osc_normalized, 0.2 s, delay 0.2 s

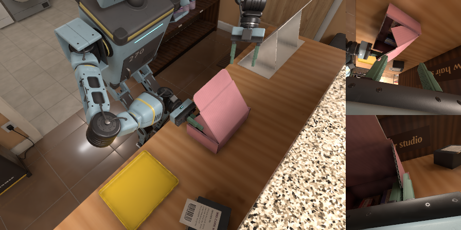R 550 -140 907, 100 -6 -7, -7 -100 -2, 3. L 552 113 1055, 26 -53 -81, 94 33 9, 68. Base. Camera 790 -520 1590, -43 42 -80, 76 65 -7

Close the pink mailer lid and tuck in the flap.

[0.000, 0.000, 0.000, 0.000, 0.000, 0.000, 0.92, 0.025, -0.284, 0.024, 0.043, 0.051, -0.150, -0.26, 0.000, 0.000, 0.000]
